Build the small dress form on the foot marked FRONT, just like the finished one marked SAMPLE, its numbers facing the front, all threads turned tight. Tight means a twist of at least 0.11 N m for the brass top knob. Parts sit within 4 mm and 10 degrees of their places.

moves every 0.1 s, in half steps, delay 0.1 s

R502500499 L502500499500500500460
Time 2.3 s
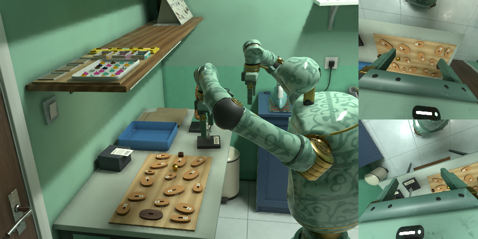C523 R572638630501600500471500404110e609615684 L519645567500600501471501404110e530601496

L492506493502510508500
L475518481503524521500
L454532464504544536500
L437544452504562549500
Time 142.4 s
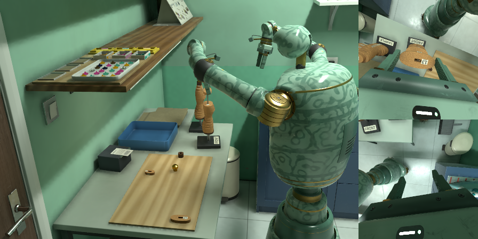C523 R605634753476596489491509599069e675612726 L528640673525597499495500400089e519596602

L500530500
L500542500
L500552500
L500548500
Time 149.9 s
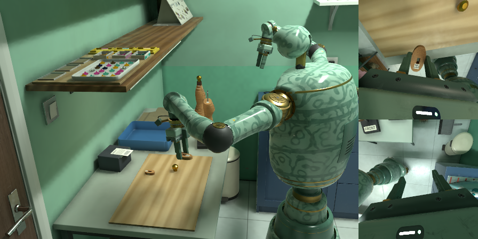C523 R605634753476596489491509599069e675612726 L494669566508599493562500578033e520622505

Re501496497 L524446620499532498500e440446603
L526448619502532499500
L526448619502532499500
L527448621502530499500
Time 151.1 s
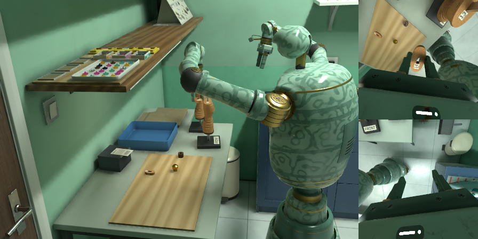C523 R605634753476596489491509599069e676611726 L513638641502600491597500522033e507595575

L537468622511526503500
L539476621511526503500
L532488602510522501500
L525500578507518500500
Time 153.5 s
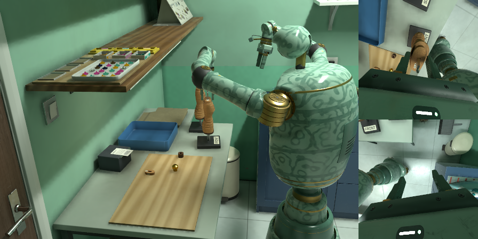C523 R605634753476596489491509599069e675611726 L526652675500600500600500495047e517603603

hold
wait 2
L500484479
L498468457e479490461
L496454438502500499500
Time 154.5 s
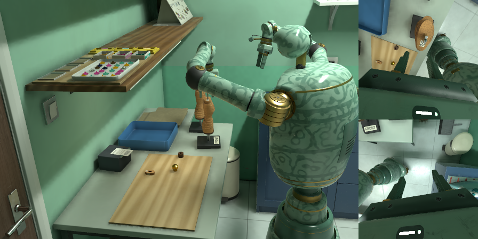C523 R605634753476596489491510599069e676611726 L523643660500600502600501494047e510599589

L425550428503512498503
L420564427506510499500
L419568429506510499500
L418568432506510499500
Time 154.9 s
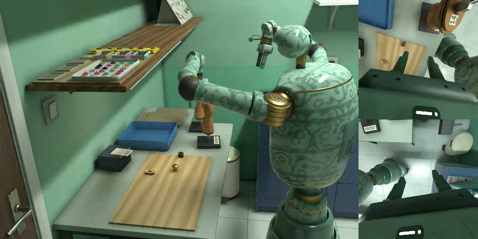C523 R605634753476596489491510599069e676611726 L509652646501600505599500487050e503606571

L415568434506510499504
L413566435509508499500
L413562435509508499500
L412560433509508499500
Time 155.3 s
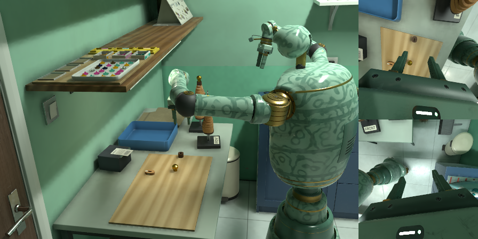C523 R605634753476596489491510599069e676611726 L491666632502599511598500480054e500615554

L412560433509508499505
L414562432510506497500
L416564431510504497500
L419566434511504498500
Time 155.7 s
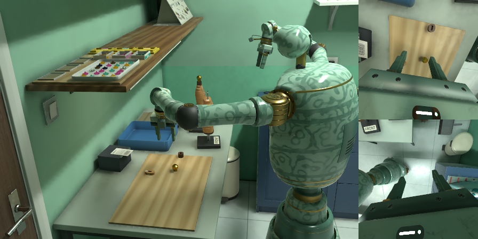C523 R605634753476596489491509599069e676611726 L472679618505598517597500474059e501622543

L424568438509504499500
L442566453507504500500
L463562468504502500500
L484558484
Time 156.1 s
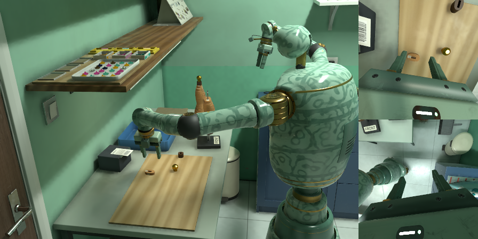C523 R605634753476596489491509599069e676611726 L457693606507597524596500471059e502629540

L494550494
L500532500501500502500
L500512500
hold
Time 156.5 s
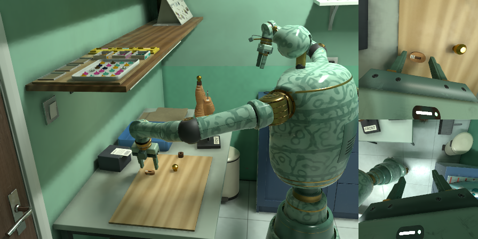C523 R605634753476596489491509599069e676611726 L454704604507597525596500471059e502634542

hold
hold
hold
L502514499
L502526499
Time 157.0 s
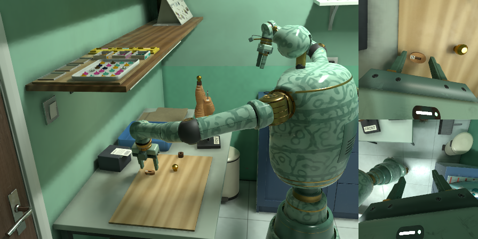C523 R605634753476596489491509599069e676611726 L454704604507597525596500471059e502634542

L502524499
L501514502500502500484
hold
L502502499500500500500
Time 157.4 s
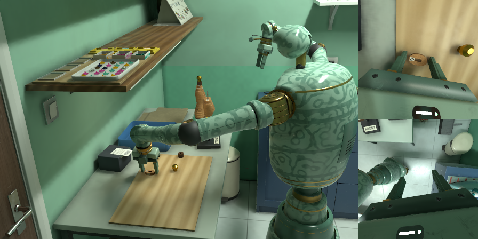C523 R605634753476596489491509599069e676611726 L455709604507597525596500471045e502636543

L501500497
L501496497
L500474500500500500495
L501446502
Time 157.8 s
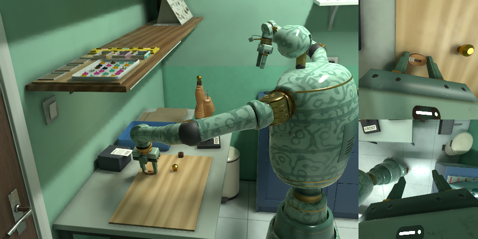C523 R605634753476596489491509599069e676611726 L455708604507597525596500471046e502636543

L507424508500494500500
L516416516498488501500
L533416536497476499500
L550422557497464499500
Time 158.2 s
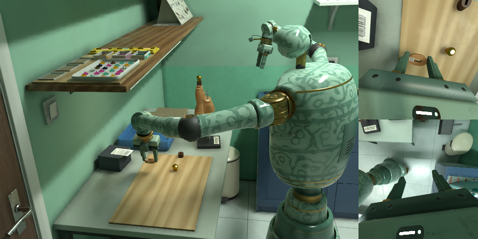C523 R605634753476596489491509599069e676611726 L457693606505597525597501477045e502630540

L563426572496454500500
L571428577497448499500
L577428580497444499500
L577430580500444500500
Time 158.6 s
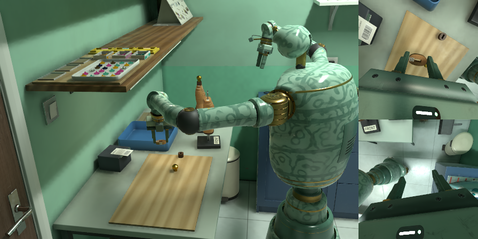C523 R605634753476596489491509599069e676611726 L470677621497597523599500511045e501624541

L577430580500444500500
L578430577502444499500
L578426577502442499500
L574424575503442501500
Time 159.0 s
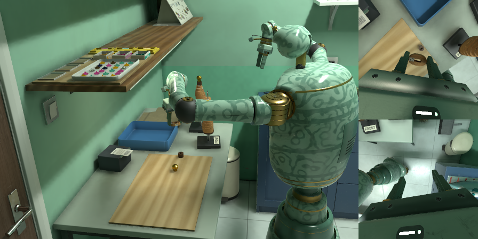C523 R605634753476596489491509599069e676611726 L486663637489597520587500549045e500618553

L571422574500442500500
L571420574500442500500
L571418574501440502500
L572420571502438503500
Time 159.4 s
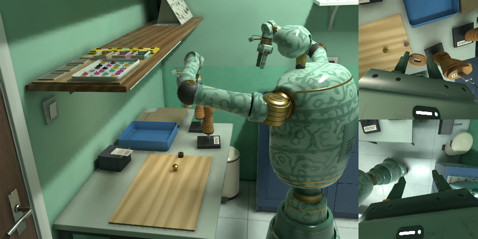C523 R605634753476596489491509599069e676611726 L502646653481597513559500581045e502608572

L574426570502438503500
L574436570502440503500
L565460559502450503500
L551484544502464503500
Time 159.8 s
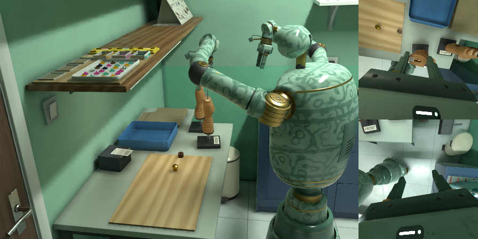C523 R605634753476596489491509599069e676611726 L517632668475597504519500598045e514596594

L531512526501480502500
L516528511502490499500
L506528503
L504518500
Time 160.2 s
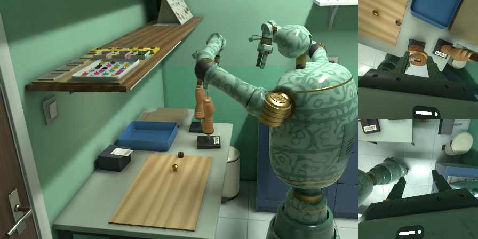C523 R605634753476596489491509599069e676611726 L523635673474597502505500600045e520596603

L504508500
L502504499
hold
hold
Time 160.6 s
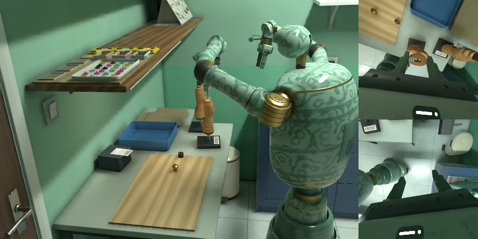C523 R605634753476596489491509599069e676611726 L524637673474597502505500600045e519597603

hold
hold
L504500500
L505502501
L505510501
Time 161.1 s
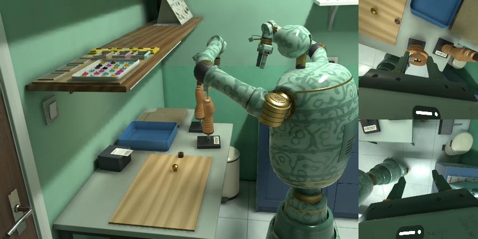C523 R605634753476596489491509599069e676611726 L524637673474597502505500600045e519597603

L503518501
L499522498
L499522498
L501522497
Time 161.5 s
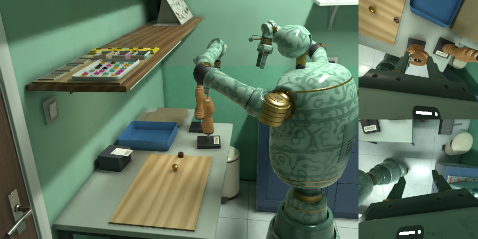C523 R605634753476596489491509599069e676611726 L524641673474597502505500600045e519599603

L502522499
L500522500
L499520498
L499518498
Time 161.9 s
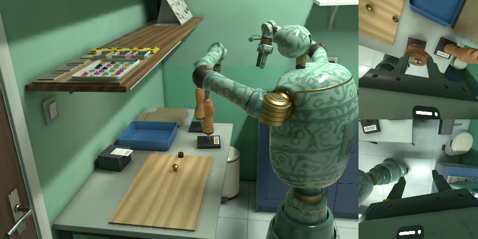C523 R605634753476596489491509599069e676611726 L524646673474597502505500600045e518602604

L499516498500500500513
L500510500
hold
hold
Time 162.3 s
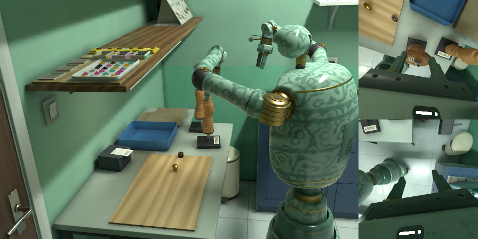C523 R605634753476596489491509599069e676611726 L524649673474597502505500600058e517605604

hold
hold
L521484497
L544466495
L561450494500502500500
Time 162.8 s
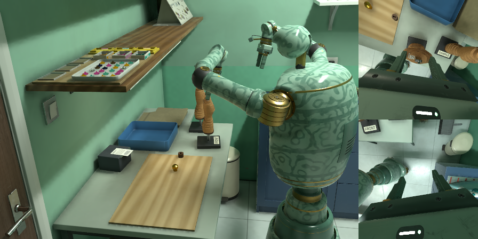C523 R605634753476596489491509599069e676611726 L527647673475597502505500600058e517604604

L564448490500508500500
L543460475500518500500
L512476458500532500500
L478490434499552503500
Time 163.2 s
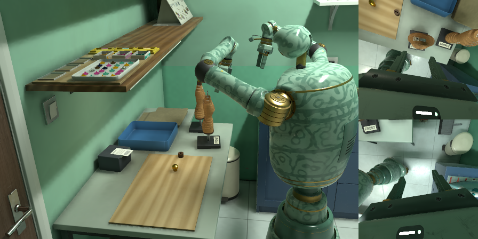C523 R606634753476596489491510599069e676611726 L537638670474597504515500599058e520597604

L454502418499570503493
L436520410502580503500
L424540415502582503496
L418564432503580505500
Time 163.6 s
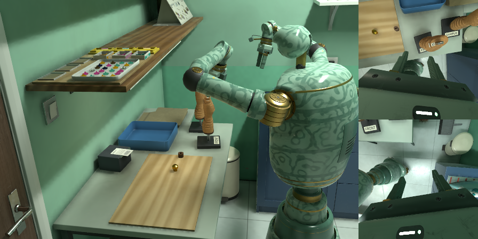C523 R605634753476596489491510599069e676611726 L527640653477596518561500579048e508599584

L420584454505574504495
L423598471506568503500
L426604481509564504497
L428606484512560505500
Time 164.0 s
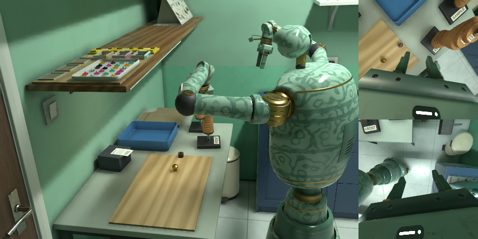C523 R605634753476596489491510599069e676611726 L510658645487594532592499538040e500614559

L429608486514556504500
L433610488515552503500
L440612489517548502500
L453606488514538501500
